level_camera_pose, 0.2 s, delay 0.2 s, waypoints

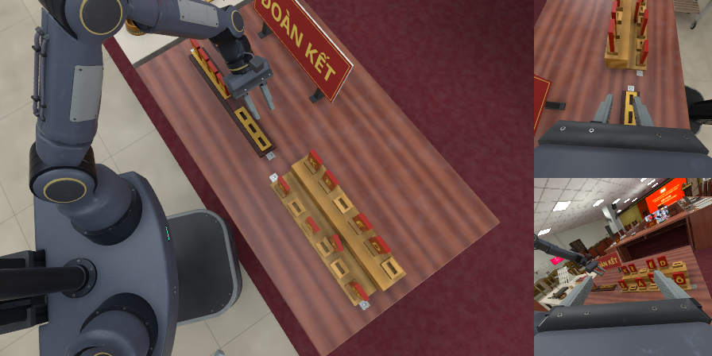R -50 593 -184, 47 7 88, 80 39 -45, 110. L -34 746 385, 35 79 -51, -83 0 -56, 36. Camera 894, -3 97 26, 100 3 0
R488648204547507588580539455110 L492686346535579449417500444036

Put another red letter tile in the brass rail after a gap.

R488648204546507588580539455110 L512681329535579450417501444036
